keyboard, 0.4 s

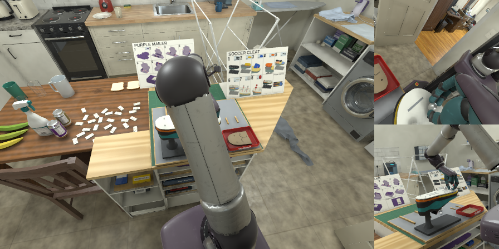R 97 539 494, 0 100 0, 54 0 -84, 13, tips 16 32 124, 25 59 126, 6 61 125, -10 43 56, -22 42 51. Base. Camera 770, 0 76 65, 100 0 0

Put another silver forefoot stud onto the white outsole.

> s1 q40 z10 thumb -1 -3 0 index 0 7 0 middle 1 1 0 ring 0 -2 5 little 0 -2 3
